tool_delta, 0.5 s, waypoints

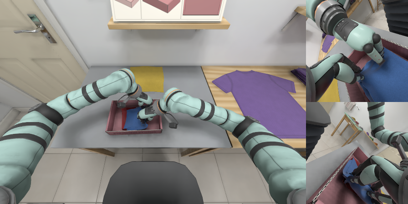R -42 463 187, -15 99 0, -99 -15 -2, 0, tips 11 31 105, 18 42 105, 4 43 106. L -43 462 259, -16 99 0, -99 -16 -2, 0, tips 14 -30 105, 18 -42 106, 3 -41 104. Base. Head 0 45. Camera 1280, 0 84 54, 100 0 0

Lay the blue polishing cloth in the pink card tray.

R500480521513500500500t509545470i496471481m501484490 L500479522513500500501t506457471i496529481m501513492 B500501500
